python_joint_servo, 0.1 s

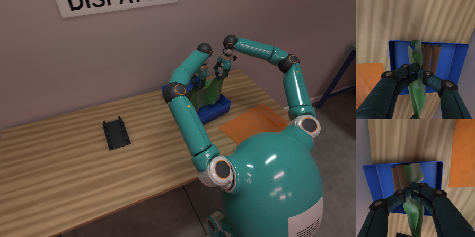R joints 134 57 -85 77 108 -94 -138, 584 -148 232, 15 1 -99, -98 -12 -15, 0, tips 0 -16 144, 12 -3 146, -12 -3 145. L joints 142 40 -93 70 -65 91 65, 563 19 236, 14 1 -99, 98 12 14, 0, tips 0 10 145, 12 -2 146, -12 -2 146. Torso joints 409. Base. Camera -227 548 977, 61 -32 -72, -46 -89 1
right.servo_j([2.343, 1.003, -1.491, 1.352, 1.881, -1.640, -2.403])
right.gripper.move(0.000)
right.move_thumb(0.000, -0.016, 0.144)
right.move_index(0.012, -0.003, 0.146)
right.move_middle(-0.012, -0.003, 0.145)
left.servo_j([2.485, 0.698, -1.618, 1.215, -1.137, 1.584, 1.134])
left.gripper.move(0.000)
left.move_thumb(0.000, 0.010, 0.145)
left.move_index(0.012, -0.002, 0.146)
left.move_middle(-0.012, -0.002, 0.146)
torso.move(0.409)
base.move(0.000, 0.000, 0.000)

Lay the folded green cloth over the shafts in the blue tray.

right.servo_j([2.334, 1.007, -1.491, 1.362, 1.877, -1.631, -2.399])
right.move_thumb(0.000, -0.011, 0.142)
right.move_index(0.012, -0.007, 0.144)
right.move_middle(-0.012, -0.004, 0.144)
left.servo_j([2.477, 0.707, -1.621, 1.236, -1.142, 1.573, 1.141])
left.move_thumb(0.000, 0.003, 0.142)
left.move_index(0.012, 0.003, 0.144)
left.move_middle(-0.012, 0.003, 0.144)
